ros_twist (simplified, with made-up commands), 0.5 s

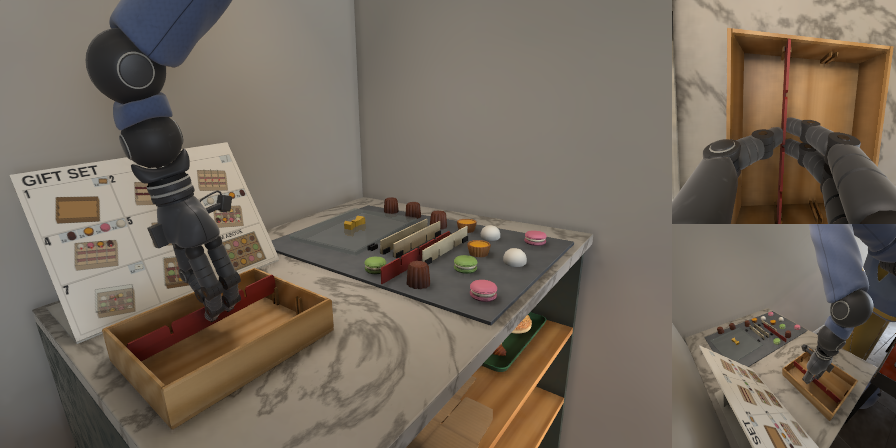R 390 -727 918, -17 -1 -98, -55 83 8, 0, tips 0 -11 175, 15 8 178, -15 8 177. Base. Camera 308 -107 1225, -18 -94 -30, -98 21 -6

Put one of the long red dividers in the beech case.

twist: {linear: {x: -0.001, y: 0.000, z: -0.034}, angular: {x: 0.00, y: 0.00, z: 0.00}}
gripper: {position: 0.000}
thumb: {thumb_x: 0.000, thumb_y: 0.000, thumb_z: 0.000}
index: {index_x: 0.000, index_y: -0.002, index_z: -0.001}
middle: {middle_x: 0.000, middle_y: 0.001, middle_z: 0.003}
cmd_vel: {linear: {x: 0.000, y: 0.000}, angular: {z: 0.000}}
